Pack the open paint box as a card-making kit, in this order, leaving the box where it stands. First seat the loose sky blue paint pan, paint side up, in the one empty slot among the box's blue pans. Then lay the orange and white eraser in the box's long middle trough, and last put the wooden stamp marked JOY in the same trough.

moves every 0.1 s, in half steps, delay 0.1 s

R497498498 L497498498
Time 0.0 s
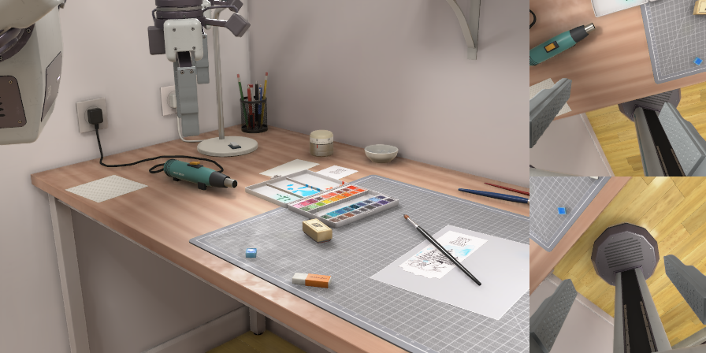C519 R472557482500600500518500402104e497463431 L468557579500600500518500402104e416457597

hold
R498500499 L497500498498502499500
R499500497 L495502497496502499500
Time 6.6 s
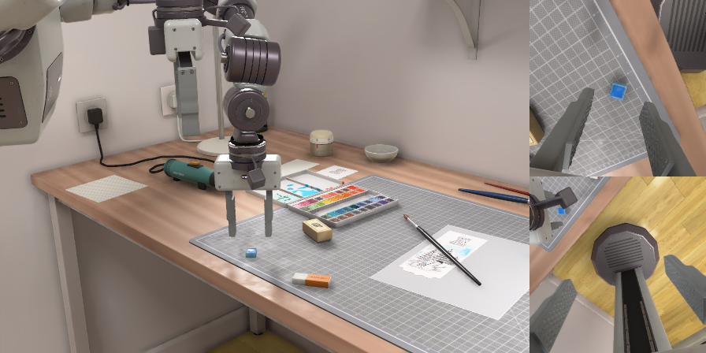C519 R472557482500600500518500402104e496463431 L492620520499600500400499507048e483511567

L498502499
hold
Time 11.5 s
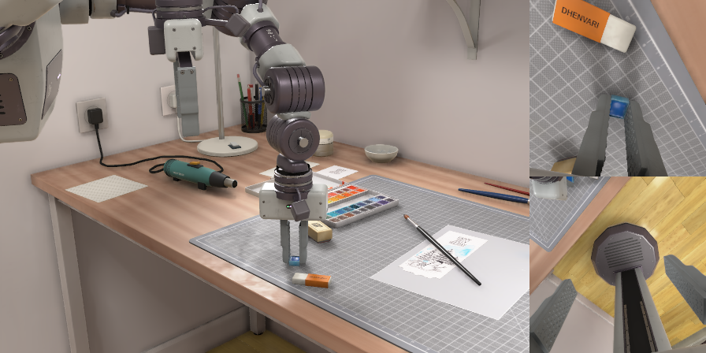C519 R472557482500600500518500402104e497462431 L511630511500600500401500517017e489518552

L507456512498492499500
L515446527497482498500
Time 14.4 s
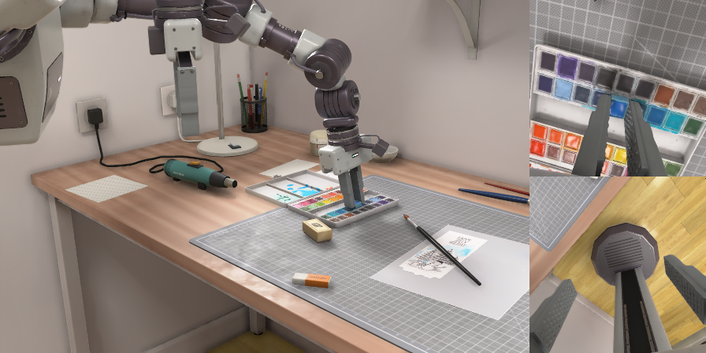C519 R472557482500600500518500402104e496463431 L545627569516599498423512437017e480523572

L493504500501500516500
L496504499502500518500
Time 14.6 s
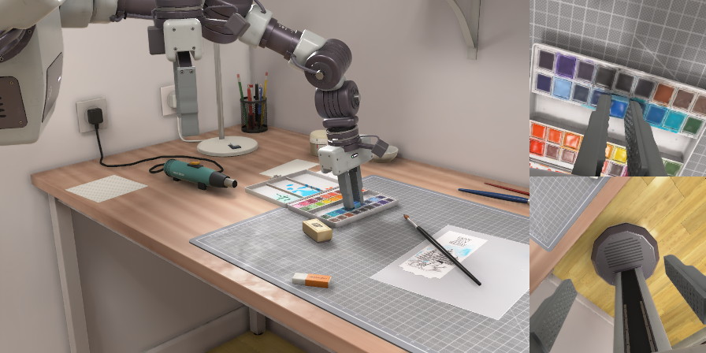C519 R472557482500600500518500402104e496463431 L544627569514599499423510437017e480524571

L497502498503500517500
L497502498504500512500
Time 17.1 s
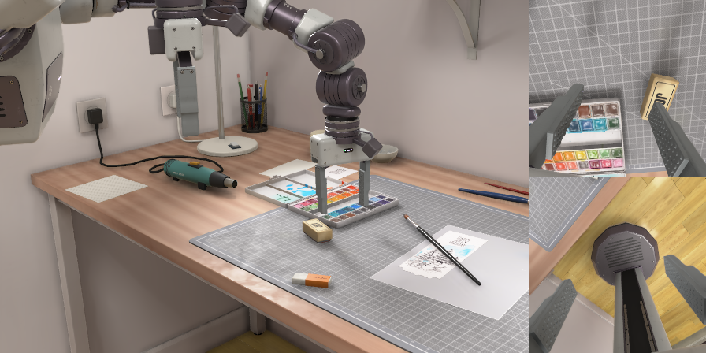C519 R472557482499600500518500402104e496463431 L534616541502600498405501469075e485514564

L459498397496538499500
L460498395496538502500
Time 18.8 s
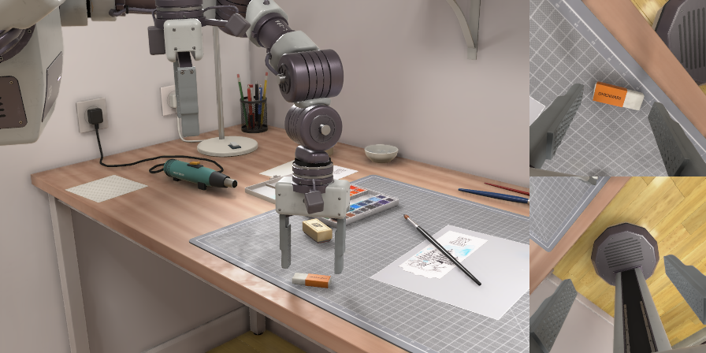C519 R472557482500600500518500402104e496463431 L517622492498600492404500529075e491518542

L499498502
hold
hold
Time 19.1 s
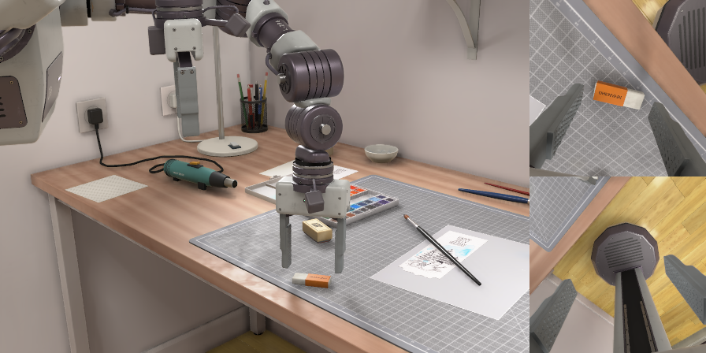C519 R472557482500600500518500402104e496463431 L517622492498600492404500529075e491518542

hold
L497508501
L497516501
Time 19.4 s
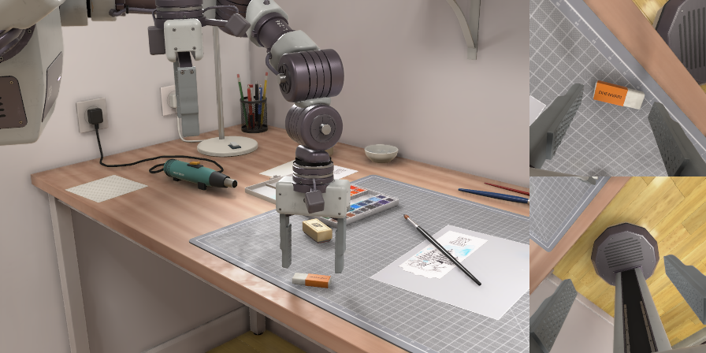C519 R472557482500600500518500402104e496463431 L517622492498600491404500529075e491518542

L497520501
L497520501
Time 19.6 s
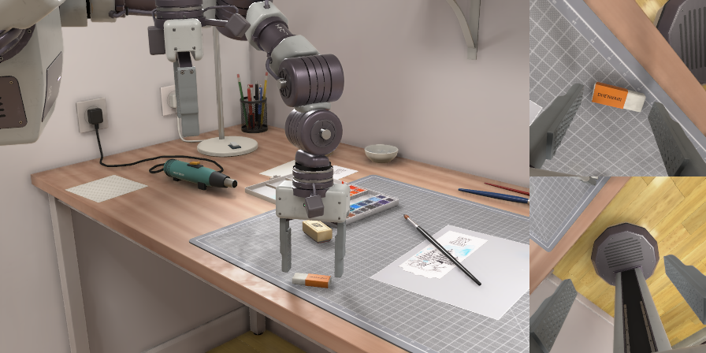C519 R472557482500600500518500402104e496463431 L517624492498600492404500529075e491519542

L497518501
L497512501
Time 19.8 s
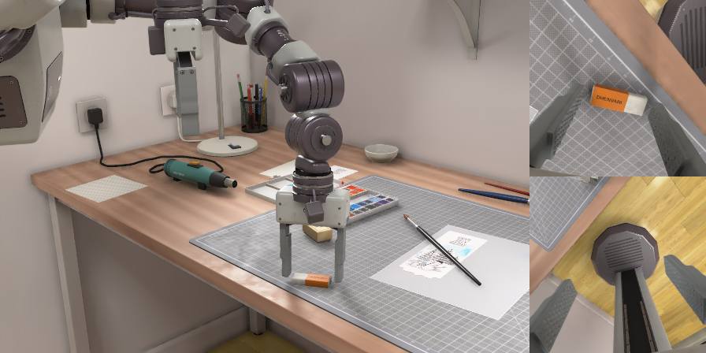C519 R472557482500600500518500402104e496463431 L517626492498600492404500529075e491521541

L498504499500500500500
hold
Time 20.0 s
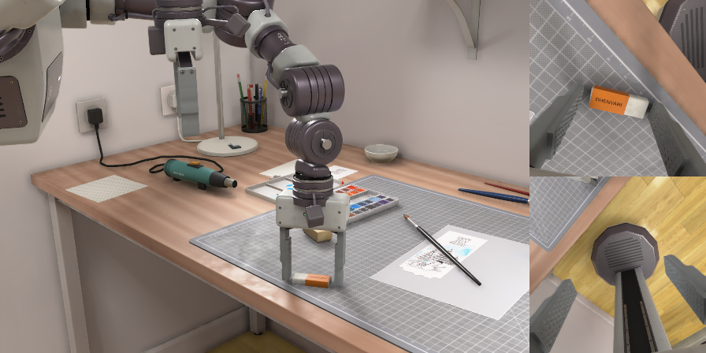C519 R472557482500600500518500402104e496463431 L517628492498600492404500529075e491522541

hold
L497500501500500500482
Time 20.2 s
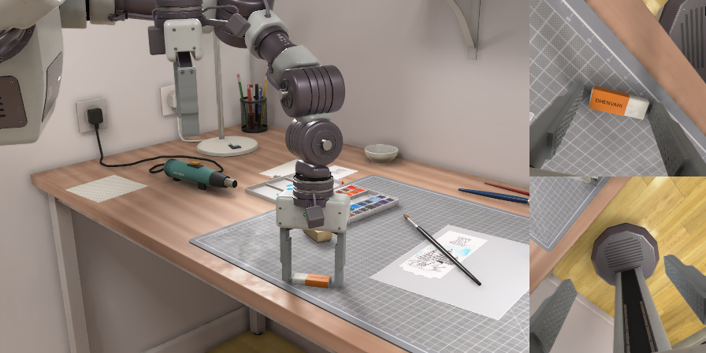C519 R472557482500600500518500402104e496463431 L517628492498600492404500529075e491522541

hold
hold
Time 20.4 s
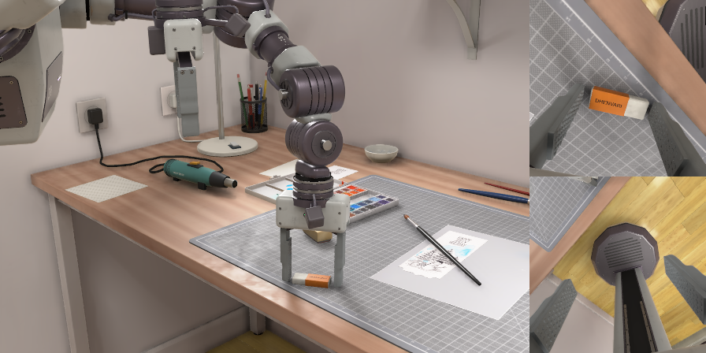C519 R472557482500600500518500402104e496463431 L517628492497600492404500530071e491522541

hold
hold
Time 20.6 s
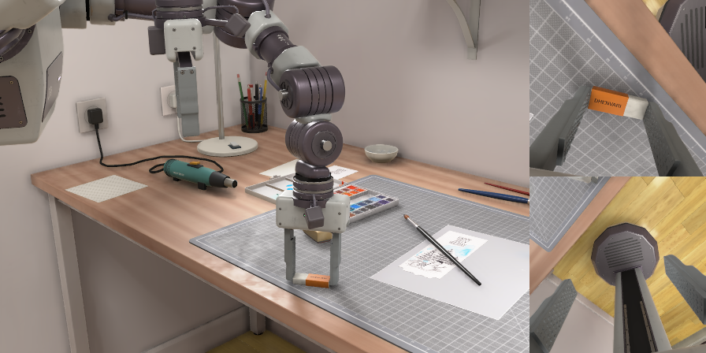C519 R472557482500600500518500402104e496463431 L517628492497600492404500530061e491522541

hold
L497498501500500500496
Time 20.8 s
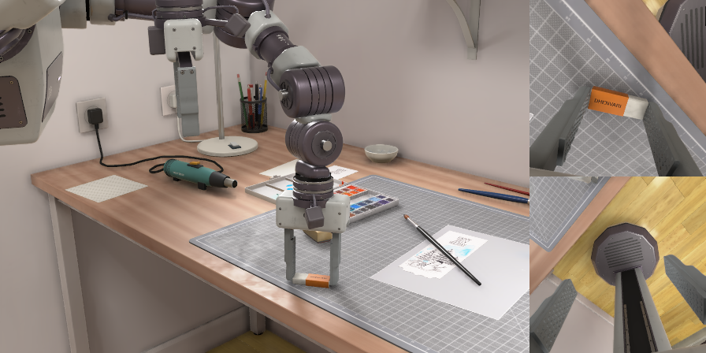C519 R472557482500600500518500402104e496463431 L517628492497600492404500529060e491522541

hold
hold
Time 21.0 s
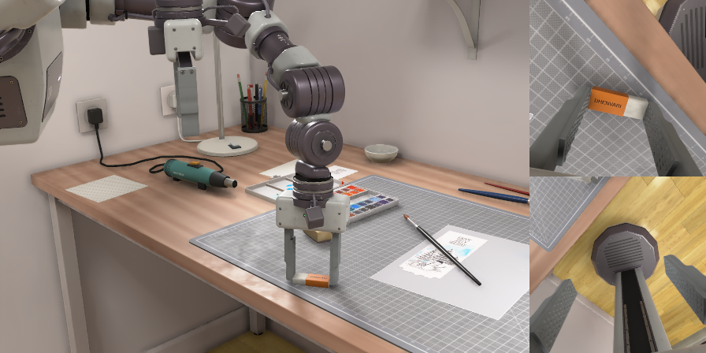C519 R472557482500600500518500402104e496463431 L517628492497600492404500529060e491522541

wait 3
L500486500
L499474502
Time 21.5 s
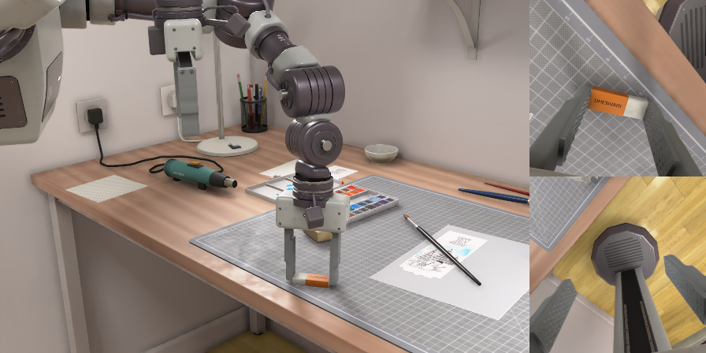C519 R472557482500600500518500402104e496463431 L517628492497600492404500529060e491522541

L503456514500494500500
L507446532500486500500
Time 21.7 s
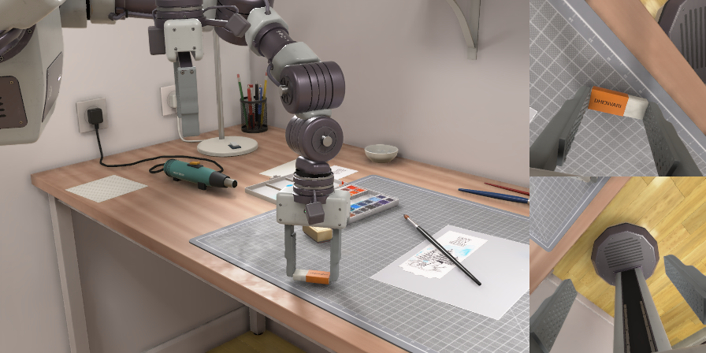C519 R472557482500600500518500402104e496463431 L517625492497600492404500530060e491521541

L517456563500478500500
L525478587500472500500e489482558
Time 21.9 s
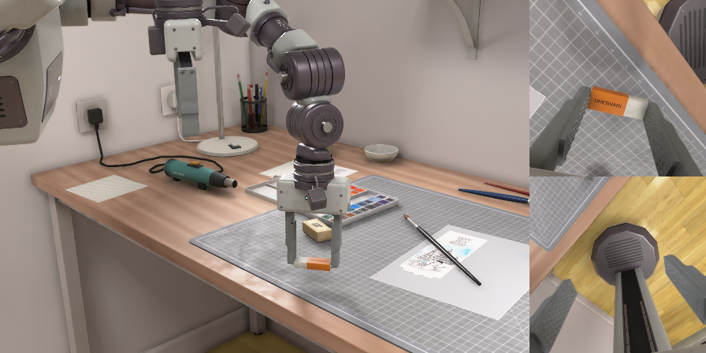C519 R472557481500600500518500402104e496463431 L518620495498600492403500525060e491517545

L532494602500466500500e483490561
L532498602500466500500
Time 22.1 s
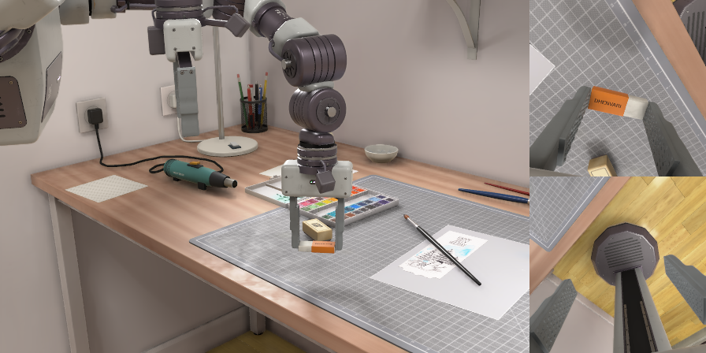C519 R472557482500600500518500402104e496463431 L521617504499600491401500515060e489515552

L529498602500468500500
L529498602500468500500
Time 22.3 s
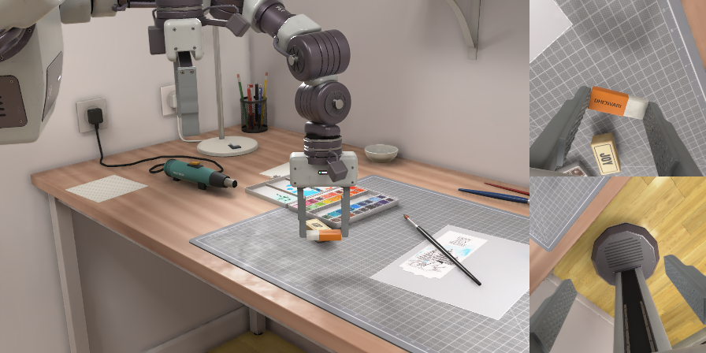C519 R472557482500600500518500402104e497463431 L524617515500600491400500502060e487514558

L530498601501466498500
L531498599503466499500
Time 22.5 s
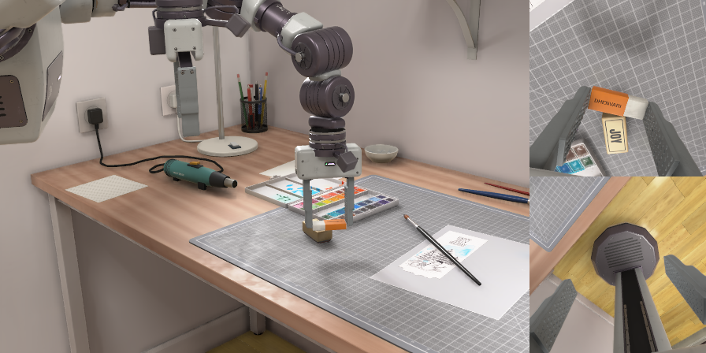C519 R472557482500600500518500402104e497463431 L527617526501600491400500490060e485514564

L530498601502466501500
L530498601500468500500
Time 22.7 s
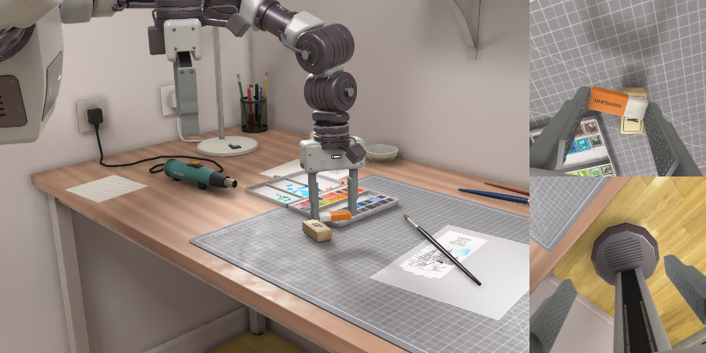C519 R472557482500600500518500402104e497463431 L531617537502600492402500478060e483515568

L530498601501468498500
L530498601501468498500
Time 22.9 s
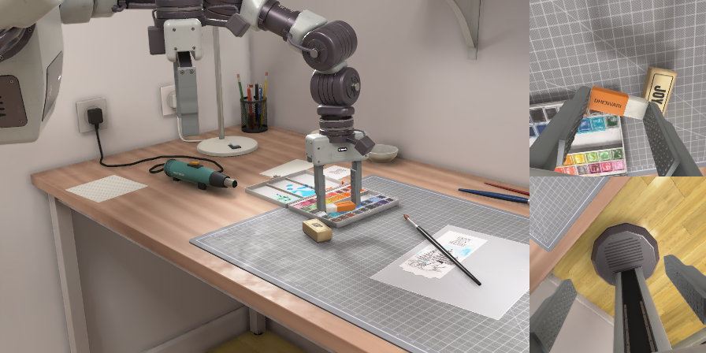C519 R472557482500600500518500402104e497463431 L534617548502600492406499466060e481516571

L529498600501468498500
L528502597501468498500
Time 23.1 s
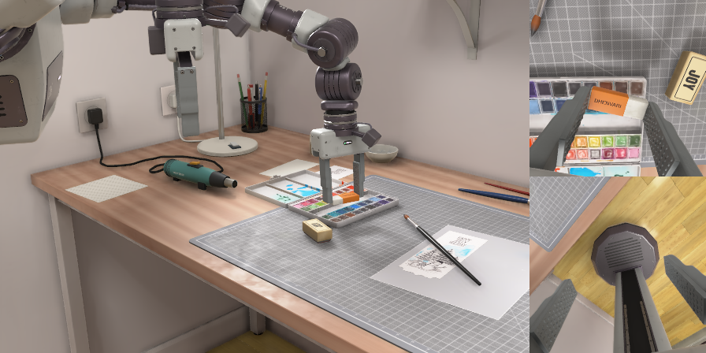C519 R472557482500600500518500402104e497463431 L538617559504600492411500455060e481517572

L524514582502472501500e523538445
L519526564502480501500e524556429
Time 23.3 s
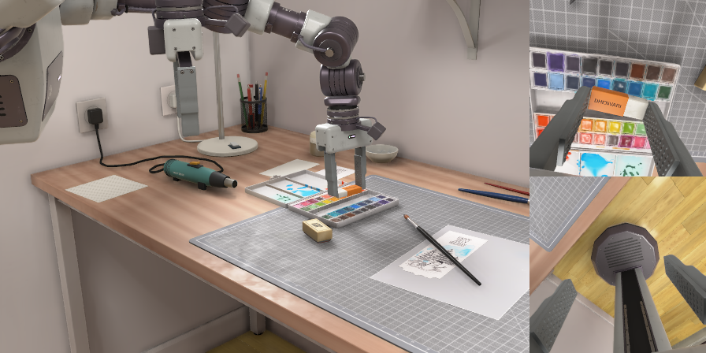C519 R472557482500600500518500402104e497463431 L541618570505600492416500445060e481520570

L515524532502490497500e515558443
L503522509e505546465
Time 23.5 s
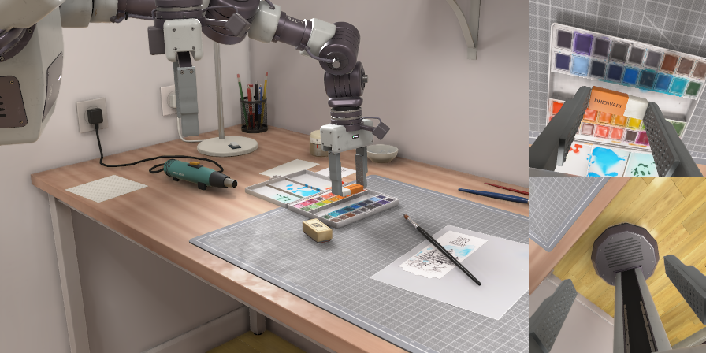C519 R472557482500600500518500402104e496463431 L543621578504600492421499438060e484525564

L495514497e502524482
L493502495e501510491
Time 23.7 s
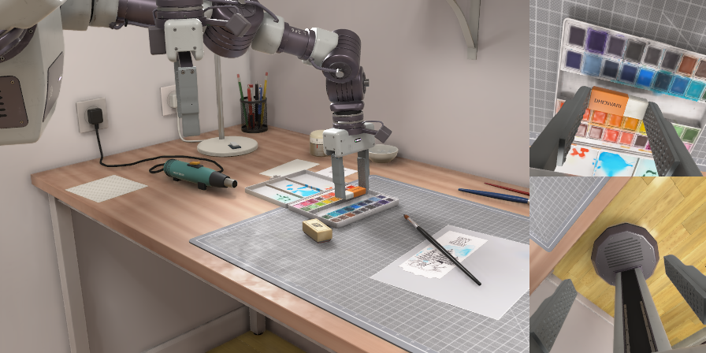C519 R472557482500600500518500402104e496463431 L544623579506600493422500437060e484529560

Le502504494
hold
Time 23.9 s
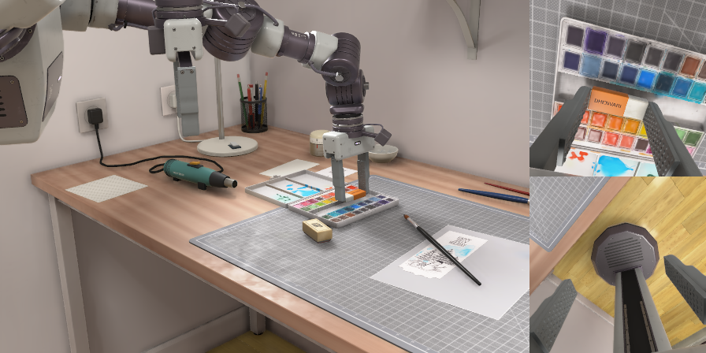C519 R472557482500600500518500402104e496463431 L544624579506600493422500437060e484530560

L493498495
L493502495500498500500
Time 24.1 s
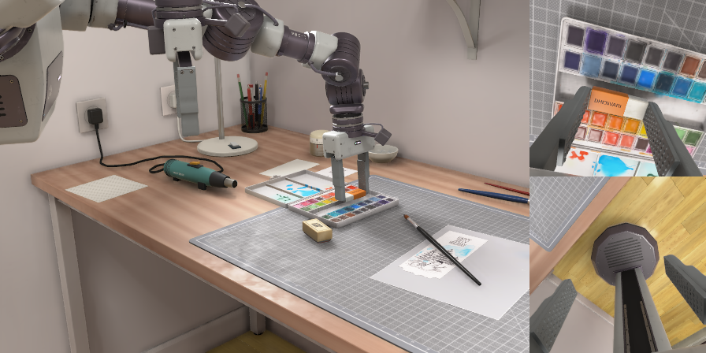C519 R472557482500600500518500402104e497463431 L544624579506600493422500437060e485530559

L492504497500496500500
L494506498
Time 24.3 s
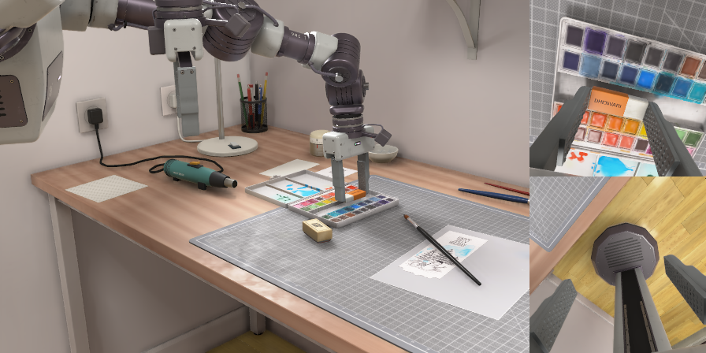C519 R472557482500600500518500402104e497463431 L544625579506600493422500437060e485530559

L495508497
L495508494
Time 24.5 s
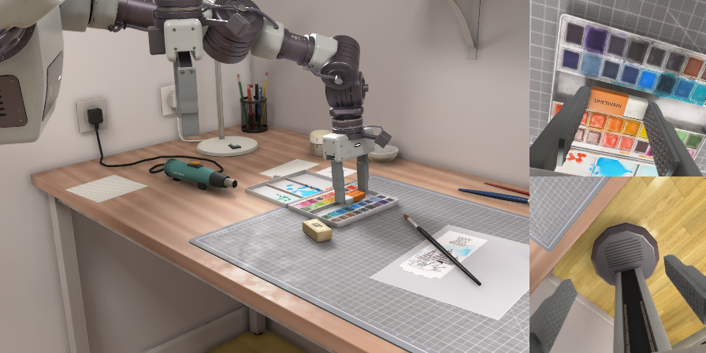C519 R472557482500600500518500402104e497463431 L544626579506600493423500436060e484531559

L493508495
hold
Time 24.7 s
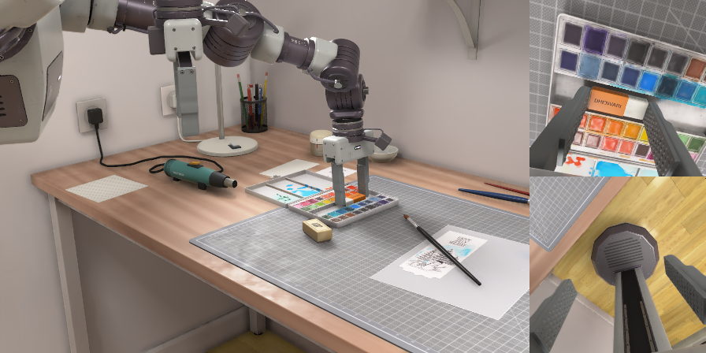C519 R472557482500600500518500402104e497463431 L544627579506600493423500436060e484533558

L494498498
hold
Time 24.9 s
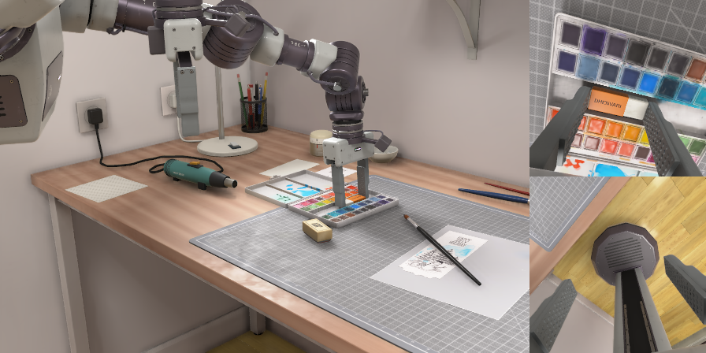C519 R472557482500600500518500402104e497463431 L544627579506600493423500436060e484533558

hold
L494498498500500500510
L494498498500500500508
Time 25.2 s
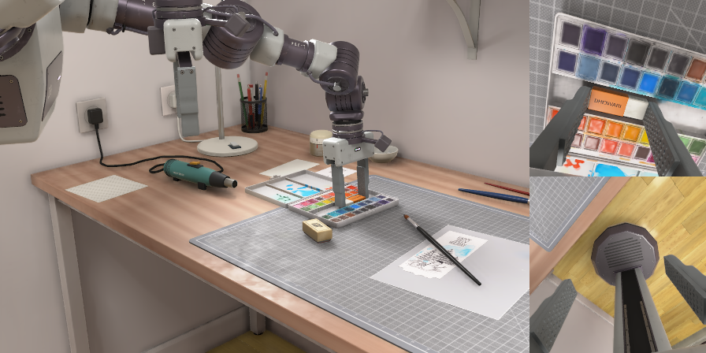C519 R472557482500600500518500402104e497463431 L544627579506600493423500436060e484533557

hold
hold
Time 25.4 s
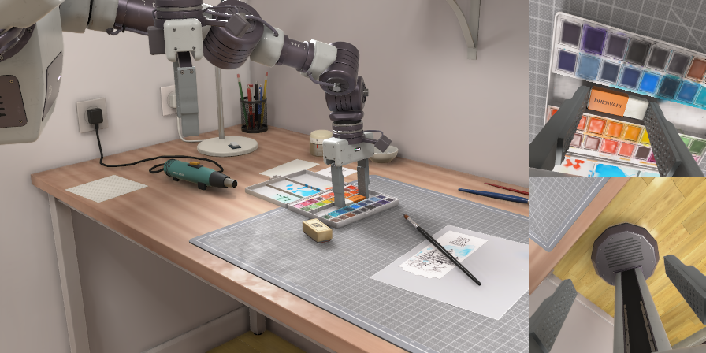C519 R472557482500600500518500402104e497463431 L544628579505600493423500436065e484534557

L495490497
L495480497
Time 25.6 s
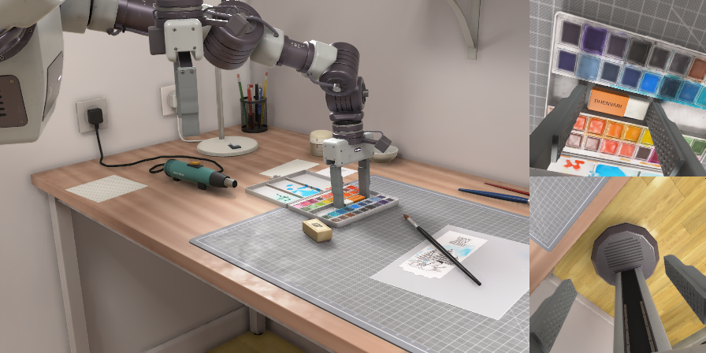C519 R472557482500600500518500402104e497463431 L544628579505600493423500436068e484534557

L491464492502502501478
L482448480502504501500
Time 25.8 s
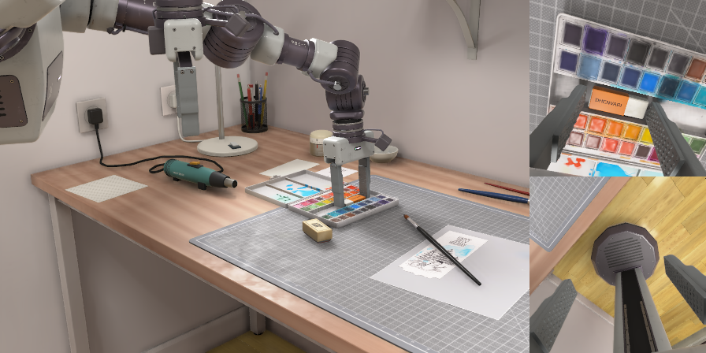C519 R472557482500600500518500402104e497463431 L544626579506600493423500436068e485532558

L471448458502508501500
L456462433503514502500
